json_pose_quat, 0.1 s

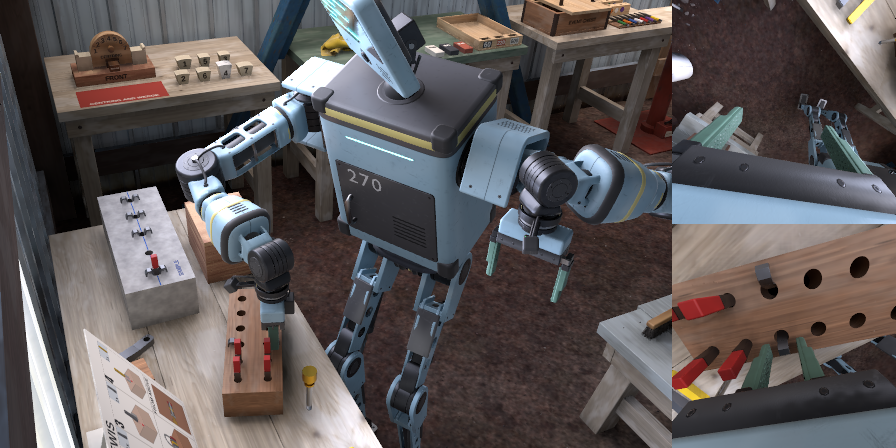R 453 -39 87, 0 0 -100, -76 -65 0, 34. L 290 405 361, 0 0 -100, 0 -100 0, 110. Base. Camera 1240 649 1095, -68 -47 -56, -58 81 3
{"right": {"position": [0.453, -0.039, 0.087], "rotation": [0.000, -0.908, 0.418, 0.003], "gripper": 0.034}, "left": {"position": [0.290, 0.405, 0.361], "rotation": [0.000, -1.000, 0.000, 0.001], "gripper": 0.110}, "base": [0.000, 0.000, 0.000]}

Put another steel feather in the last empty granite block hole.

{"right": {"position": [0.453, -0.039, 0.083], "rotation": [0.001, -0.908, 0.418, 0.002]}}
